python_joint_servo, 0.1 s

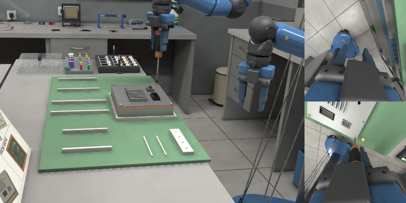R joints -13 33 77 0 -110 -25, 607 -96 1063, 0 0 -100, 61 -79 0, 30. L joints 10 -4 111 0 -107 40, 401 270 967, 0 0 -100, 76 -65 0, 50. Torso joints 832. Base. Camera 924 1242 1342, -21 -92 -34, -98 20 5
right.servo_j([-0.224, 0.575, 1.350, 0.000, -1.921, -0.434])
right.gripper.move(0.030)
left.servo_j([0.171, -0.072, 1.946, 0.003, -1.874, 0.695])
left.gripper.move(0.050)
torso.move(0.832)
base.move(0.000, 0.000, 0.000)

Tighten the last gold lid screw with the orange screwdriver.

right.servo_j([-0.225, 0.573, 1.351, -0.003, -1.920, -0.936])
right.gripper.move(0.000)
